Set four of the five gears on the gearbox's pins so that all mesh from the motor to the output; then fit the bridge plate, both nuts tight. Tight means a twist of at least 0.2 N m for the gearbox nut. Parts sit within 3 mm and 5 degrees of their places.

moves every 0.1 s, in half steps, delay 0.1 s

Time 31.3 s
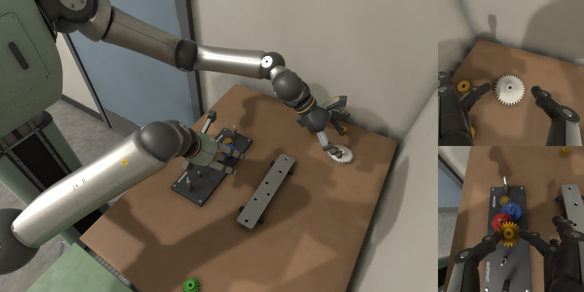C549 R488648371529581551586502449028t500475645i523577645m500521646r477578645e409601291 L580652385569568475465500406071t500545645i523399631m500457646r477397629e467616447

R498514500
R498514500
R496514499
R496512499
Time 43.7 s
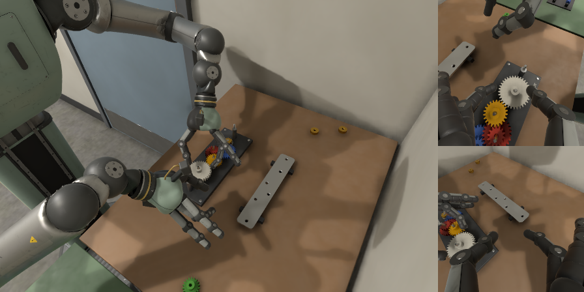C549 R485641331572567520526500403044t500468645i523602629m500530647r477602629e378627279 L482646365490575434401501515054t500537645i523399630m500465647r477402634e455606476

Lr500496496e504498499
hold
hold
Lt500503501i500501501m500498501r500501501
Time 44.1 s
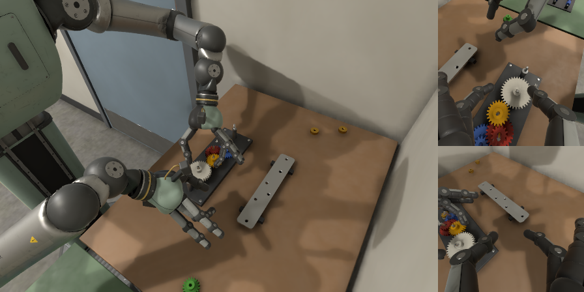C549 R485640331572567520526500403044t500468645i523602629m500530647r477602629e378627279 L483645365490575434401500516058t500538645i523398629m500463647r477398630e457604476

Lt500511503i500508506m500489502r500507506
Lt500522503i500518512m500479502r500517512
Lt500532500i500520513m500469499r500523514
Li500520511r500522512
Lt500518497i500514507m500486498
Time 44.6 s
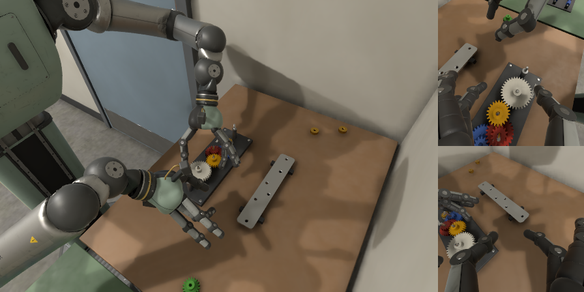C549 R485640331572567520526500403044t500468645i523602629m500530647r477602629e378627279 L483645365490575434401500516094t500556648i523412639m500444649r477412640e457604476

Lt500508498m500491498
Lt500506498i500504502m500495499
hold
hold
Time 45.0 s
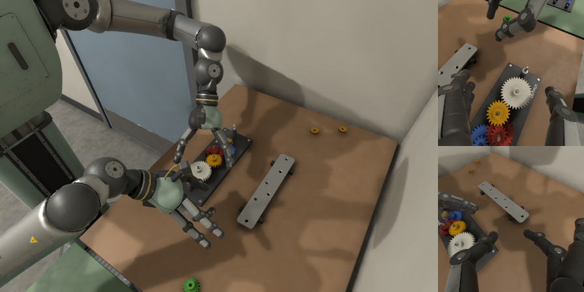C549 R485640331572567520526500403044t500468645i523602629m500530647r477602629e378627279 L483645365490575434401500516126t500572646i523425646m500427647r477425646e457604476

R485486482501504496500e480518509 L513490496505502497500t500495499i500505500m500504500r500504500e522486485
R471476461501508490500e452540521 L528482490511506494500t500491500i500508500m500508500r500508500e545474468
R458482443505512482500e415548512 L537482485516508490500t500488500i500511500m500511500r500510500e555474454
R450490430506516477500e382542491 L541486484520510489500t500489500i500511500m500511500r500511500e557478442
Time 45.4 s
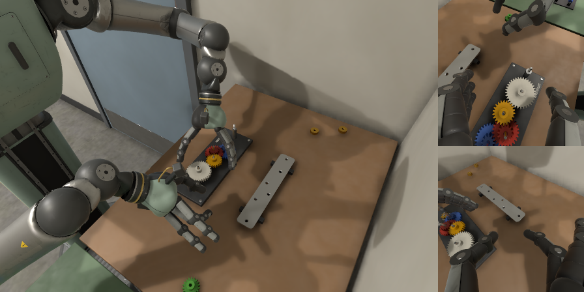C549 R482638327574564518523500403044t500468645i523602629m500530647r477602629e373631281 L486644364490577437402502518123t500570645i523430647m500430647r477430647e461601473

R446496425504518472500 L547490481522512487500t500491500i500511500m500511500r500511500e561474430
R446500425502518472500 L552494479524514487500t500493500i500511500m500511500r500511500e562466424
R451504432502516476500 L551500481526514488500t500494500i500511500m500511500r500511500e559450428
R460510443501512480500 L549502483528514488500t500495500i500512500m500512500r500511500e557430430
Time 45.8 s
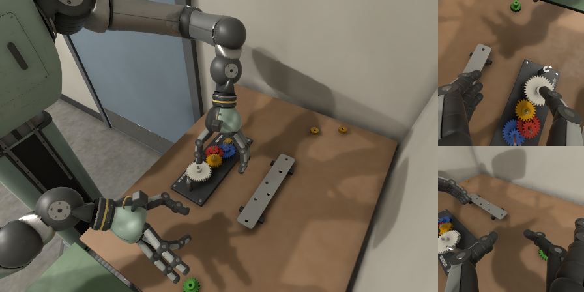C549 R472637312586550510511500401044t500468645i523602629m500530647r477602629e345638278 L497643360492587451404506527098t500559645i523443647m500444647r477443647e474595459

R470516457500508484500 L549502485528516488500t500494500i500512500m500512500r500512500e551422429
R480520473501506490500 L547504485526516488500t500493500i500511500m500511500r500512500e543426426
R488514486501504494500 L547506485526516488500t500492500i500505500m500505500r500505500e536430420
L549508485528514490500t500491500i500504500m500504500r500505500e529432411
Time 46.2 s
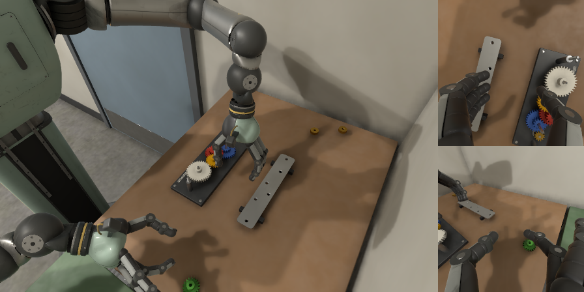C549 R466640302591540505505500400044t500468645i523602629m500530647r477602629e329638278 L507644357494595470408507539079t500554645i523457647m500457647r477456647e485580445

L547508485526514492500t500490499e519446412
L547510485524514491500t500500499r500502500e514458409
L543514486521512493500t500496500i500505500m500504500r500505500e505466414
L536514489517508494500t500501500i500501500m500501500r500501500e503470424
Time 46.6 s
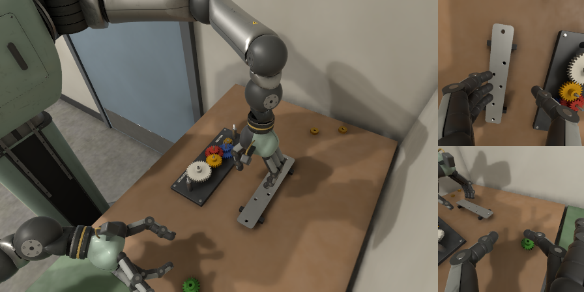C549 R465641301592539504504500400044t500468645i523602629m500530647r477602629e327638279 L519647354498599489414504550067t500545645i523460647m500461647r477460647e489568426

L528512490513508496500t500496500e498476435
L521512493509506497500i500501500m500501500r500501500e495486449
L513508496505502497500t500491500i500504500m500503500r500503500e499490467
Re504504503 L504504501502500498500t500498500i500499500m500499500r500499500e499492482
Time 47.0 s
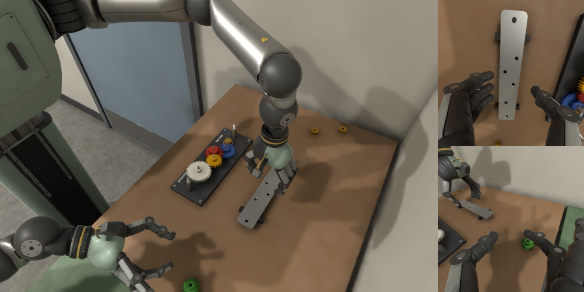C549 R465641301592539504504500400044t500468645i523602629m500530647r477602629e327638279 L525650352499600499417500555064t500544645i523462647m500462647r477462647e489563413

Lt500498500
L498500502
hold
hold
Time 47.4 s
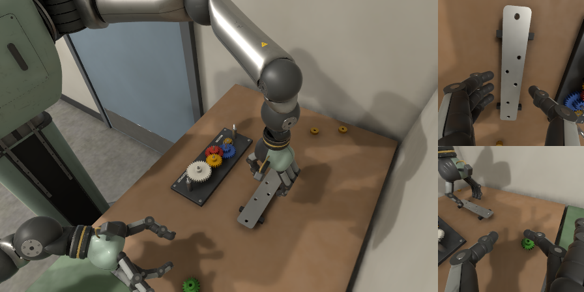C549 R465641301592539504504500400044t500468645i523602629m500530647r477602629e327638279 L526651352500600500417500555061t500540645i523462647m500462647r477462647e489561411

hold
hold
hold
L497498504
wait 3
L496522499t500499500i500501500m500501500r500501500e499506490
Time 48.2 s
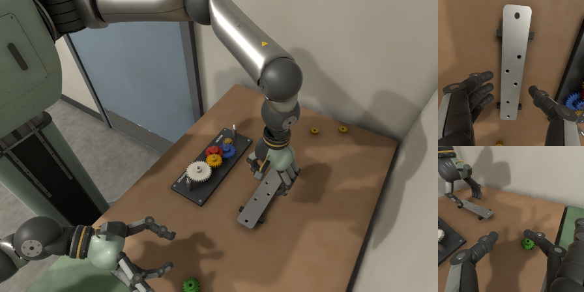C549 R465641301592539504504500400044t500468645i523602629m500530647r477602629e327638279 L526651352500600500417500555061t500540645i523461646m500462647r477461647e489561411

L496542499e498510486
L498544502e498508486
L498532502e500500488
L498516502e499496490
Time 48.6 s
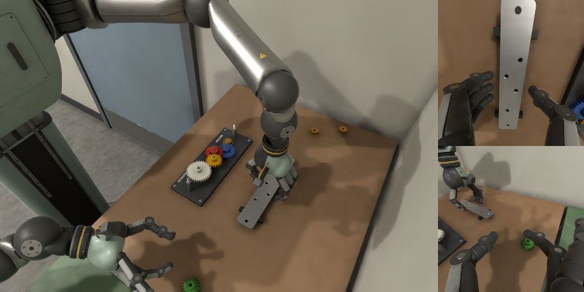C549 R465641301592539504504500400044t500468645i523602629m500530647r477602629e327638279 L526658352500600500417500555060t500540645i523462647m500462647r477462647e489562410

Le499502494
L498498500
hold
L498498502
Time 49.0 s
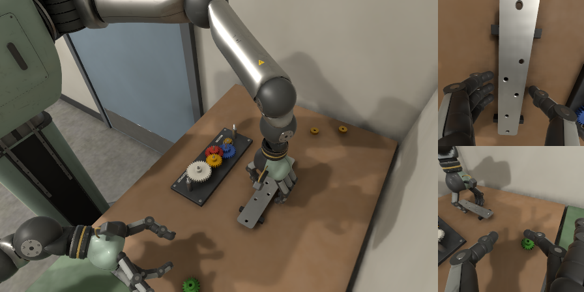C549 R465641301592539504504500400044t500468645i523602629m500530647r477602629e327638279 L526660352500600500417500555060t500540645i523462647m500462647r477462647e489562409

hold
Lt500497500i500503500m500504500r500504500
Lt500493500i500507500m500507500r500507500
Lt500490500i500510500m500510500r500510500
Lt500488500i500512500m500511500r500511500
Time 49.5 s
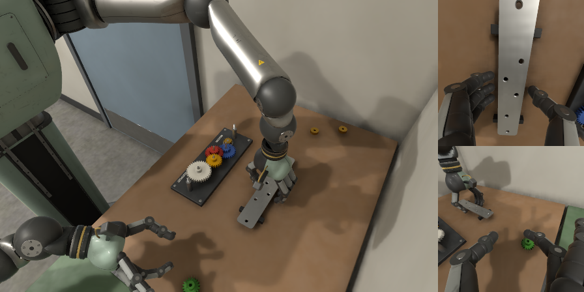C549 R465641301592539504504500400044t500468645i523602629m500530647r477602629e327638279 L526660352500600500417500555056t500538645i523464647m500465647r477465647e489562410

Lt500496500i500502500m500502500r500502500
Lt500488497i500505499m500506499r500506499
Lt500478493i500509497m500510497r500510497
Lt500473490i500513496m500514496r500514496
L496488501t500475491m500514496
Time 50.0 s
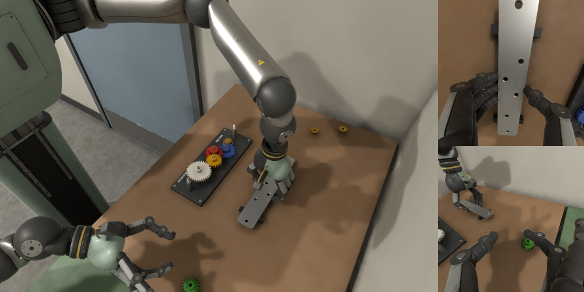C549 R465641301592539504504500400044t500468645i523602629m500530647r477602629e327638279 L526660352500600500417500555041t500530645i523471646m500471647r477471647e489562410

L493468505t500474490i500515496m500516496r500516496e499480504
L484452510500510498500t500474491e500460514
L473446520500528500500e499448522
L466454523502546500500
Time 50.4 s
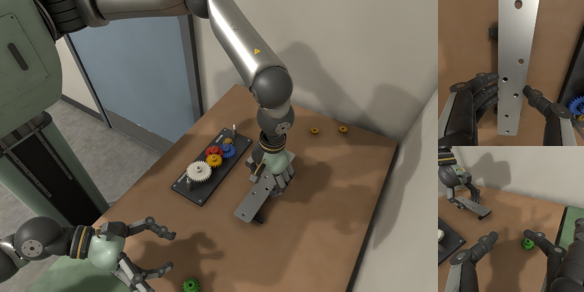C549 R466641301592539504504500400044t500468645i523602629m500530647r477602629e327638279 L524654353501600500420501560040t500529644i523472646m500472646r477472646e489558412

L468464522502558500500
L471474520500564502500
L475480519500566502500
L475484519502566502500
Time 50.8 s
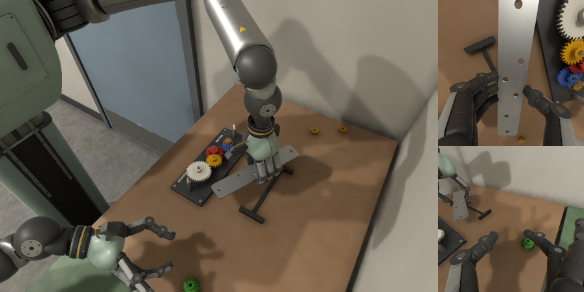C549 R465641301592539504504500400044t500468645i523602629m500530647r477602629e327638279 L517647358500600500454500589040t500529644i523472646m500472646r477472646e488550420

L475484517502566500500
L473486516500566500500e496480514
L475486517500566502500e494474513
L475486517502566502500
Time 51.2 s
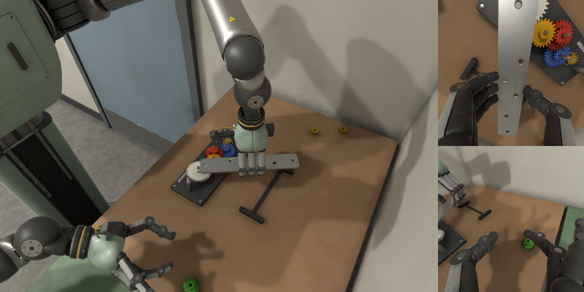C549 R465641301592539504504500400044t500468645i523602629m500530647r477602629e327638279 L512644361500600500503500600040t500529644i523472646m500472646r477472646e488546424

L476488515502566500500
L476490515500566500500e498496514
L478490515500566502500
L477490517502566502500
